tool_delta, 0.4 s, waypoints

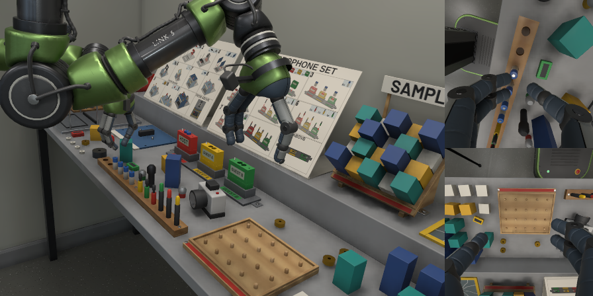R 77 228 623, 0 100 0, -68 0 73, 83, tips 0 -50 145, 12 50 147, -12 50 147. L -260 403 1034, -3 100 -3, 67 4 74, 20, tips 0 19 145, 12 -18 147, -12 -18 147. Base. Camera 501, 3 36 93, 100 -8 0

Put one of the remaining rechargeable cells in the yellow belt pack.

R499500500500500500501t500500500i500500500m500500500 L502493519501499501501t500500500i500499500m500500500
